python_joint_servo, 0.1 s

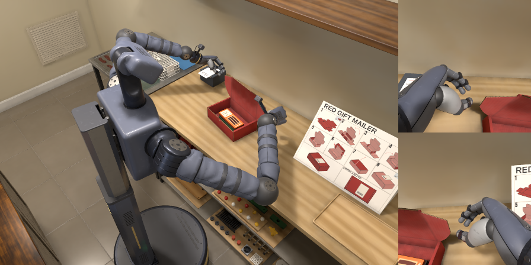R joints 60 41 -66 100 40 -43 84, 638 -66 978, 19 66 -73, 98 -13 14, 14, tips 15 32 125, 24 62 125, 6 61 125, -10 40 66, -22 39 60. L joints 116 65 -140 92 100 -9 60, 637 350 980, 28 -64 -71, -92 -40 0, 14, tips 15 -32 124, 24 -61 125, 6 -61 125, -10 -40 66, -22 -40 59. Torso joints 687. Base. Camera -174 -882 1975, 34 63 -70, 86 -51 -5
right.servo_j([1.053, 0.718, -1.152, 1.753, 0.705, -0.744, 1.468])
right.gripper.move(0.014)
right.move_thumb(0.015, 0.032, 0.125)
right.move_index(0.024, 0.062, 0.125)
right.move_middle(0.006, 0.061, 0.125)
right.move_ring(-0.010, 0.040, 0.066)
right.move_little(-0.022, 0.039, 0.060)
left.servo_j([2.025, 1.140, -2.440, 1.607, 1.739, -0.151, 1.045])
left.gripper.move(0.014)
left.move_thumb(0.015, -0.032, 0.124)
left.move_index(0.024, -0.061, 0.125)
left.move_middle(0.006, -0.061, 0.125)
left.move_ring(-0.010, -0.040, 0.066)
left.move_little(-0.022, -0.040, 0.059)
torso.move(0.687)
base.move(0.000, 0.000, 0.000)

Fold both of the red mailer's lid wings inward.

right.servo_j([1.028, 0.677, -1.103, 1.764, 0.624, -0.882, 1.633])
right.move_little(-0.021, 0.039, 0.060)
left.servo_j([2.027, 1.139, -2.443, 1.608, 1.736, -0.150, 1.049])
left.move_thumb(0.015, -0.033, 0.124)
left.move_ring(-0.010, -0.040, 0.065)
left.move_little(-0.021, -0.040, 0.059)
